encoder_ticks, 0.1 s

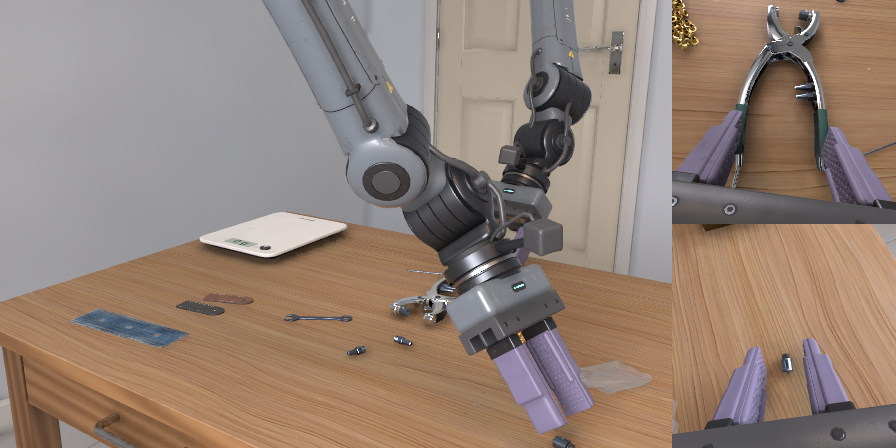R joints 30 41 -101 72 18 -44 -76, 431 -335 41, 61 -22 -76, -34 -94 0, 35. L joints 40 24 -113 69 -18 13 -160, 252 28 36, -21 -64 -74, -95 31 0, 72. Torso joints 645. Base. Camera 525 -923 366, -46 85 -27, 88 47 -1
2394,2513,902,2866,2252,1544,1185,35,2507,2323,764,2831,1848,2195,224,72,645,0,0,2048

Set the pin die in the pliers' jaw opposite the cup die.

2386,2481,907,2805,2244,1571,1197,26,2505,2320,763,2822,1848,2191,224,72,645,0,0,2048
